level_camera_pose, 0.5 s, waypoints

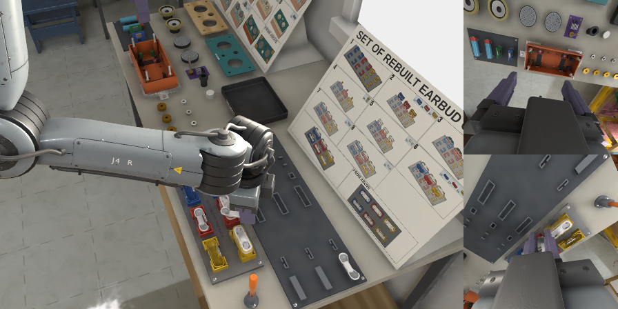R 33 718 479, 5 100 3, -21 4 -98, 18. L -242 606 1039, 0 100 0, 36 0 -93, 94. Base. Camera 1552, 0 75 66, 100 0 0
R508680370505600503479504402018 L440652510500600500536500407094 B500500500

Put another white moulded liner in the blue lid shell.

R488680381502600501422502437015
